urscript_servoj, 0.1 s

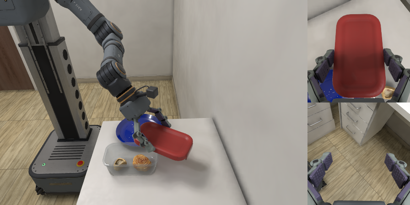R joints -28 52 110 79 -31 125, 453 -277 87, 62 47 -63, 70 -70 16, 106. L joints 8 42 79 6 -66 62, 522 608 95, 32 57 -75, 88 -47 1, 97. Torso joints 710. Camera 947 600 509, -83 -1 -56, 1 100 -3
servoj([-0.4881, 0.9110, 1.9273, 1.3835, -0.5351, 2.1830]) # right
rq_move(0) # right
servoj([0.1390, 0.7330, 1.3760, 0.1112, -1.1604, 1.0871]) # left
rq_move(22) # left
set_torso([0.710])

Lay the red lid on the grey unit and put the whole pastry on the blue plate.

servoj([-0.4873, 0.9098, 1.9274, 1.3804, -0.5359, 2.1850]) # right
servoj([0.0118, 0.9154, 1.3176, 0.4209, -0.8841, 0.8748]) # left
rq_move(58) # left
